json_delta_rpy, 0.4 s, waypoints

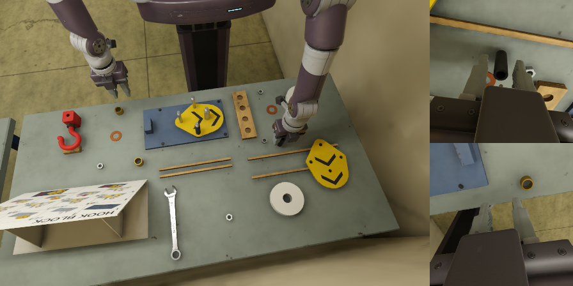R 267 -331 147, -1 1 -100, 0 -100 -1, 32. L 480 202 41, 0 0 -100, 0 -100 0, 38. Base. Camera 788 -87 816, -39 6 -92, 15 99 0

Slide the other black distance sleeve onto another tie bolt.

{"right": {"position": {"x": -0.3, "y": 0.0, "z": -0.1}}, "left": {"position": {"x": -0.2, "y": 0.2, "z": -2.2}, "rotation": {"roll": 0.0, "pitch": -0.2, "yaw": 0.0}}}
